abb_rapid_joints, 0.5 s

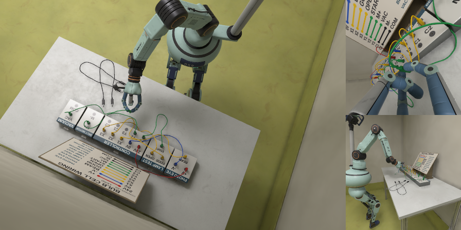R joints 50 32 125 119 52 25, 437 -314 136, 84 -2 -54, -54 6 -84, 17, tips 0 27 99, 11 3 141, -11 3 141. Torso joints 269. Base. Camera 889 -211 1531, -31 8 -95, -9 99 11
MoveAbsJ [50.1,31.9,124.8,119.5,51.5,24.9], vmax, fine, tool0;
g_MoveTo 17.2;
Set_thumb [0.0,27.4,99.1];
Set_index [10.8,2.7,141.5];
Set_middle [-10.9,2.5,141.5];
Set_torso [269.2];
Set_base [0.0,0.0,0.0];

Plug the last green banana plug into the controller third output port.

MoveAbsJ [48.2,38.5,122.2,127.2,60.2,18.1], vmax, fine, tool0;
g_MoveTo 2.7;
Set_thumb [0.0,27.3,99.7];
Set_index [-2.0,0.8,134.7];
Set_middle [1.9,0.8,134.7];
